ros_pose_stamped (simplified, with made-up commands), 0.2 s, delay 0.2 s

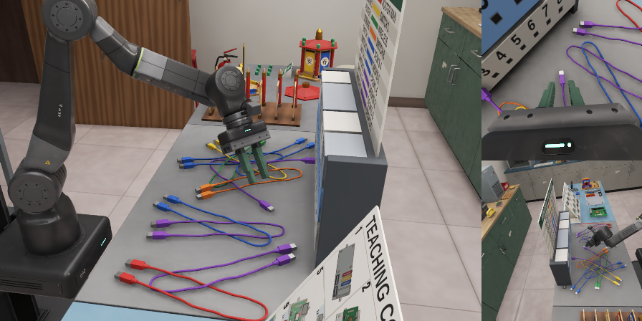R 614 10 74, 40 -39 -83, -70 -71 0, 27. Base. Camera 699 -855 591, -13 87 -48, 99 14 0
pose: {position: {x: 0.6144, y: 0.0102, z: 0.0735}, orientation: {x: 0.884, y: -0.363, z: 0.272, w: 0.110}}
gripper: {position: 0.0267}
base: {forward: 0.0000, left: 0.0000, turn_left: 0.000}

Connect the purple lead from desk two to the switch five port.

pose: {position: {x: 0.6174, y: 0.0079, z: 0.0668}, orientation: {x: 0.884, y: -0.364, z: 0.272, w: 0.110}}
base: {forward: -0.0002, left: -0.0001, turn_left: 0.000}
